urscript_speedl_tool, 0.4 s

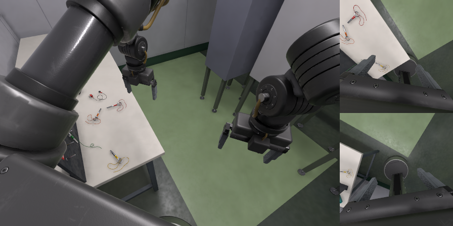R 201 392 195, 0 100 0, 94 0 -35, 110. L -120 455 496, 0 100 0, 94 0 -35, 110. Base. Camera 744, 0 76 65, 100 0 0

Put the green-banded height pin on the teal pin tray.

speedl(in_tool([0.000, 0.000, 0.000, 0.00, 0.00, 0.00]), a=5) # right
rq_move(0) # right
speedl(in_tool([-0.008, -0.017, 0.010, 0.08, -0.10, 0.02]), a=5) # left
rq_move(0) # left
set_base([0.000, 0.000, 0.000])
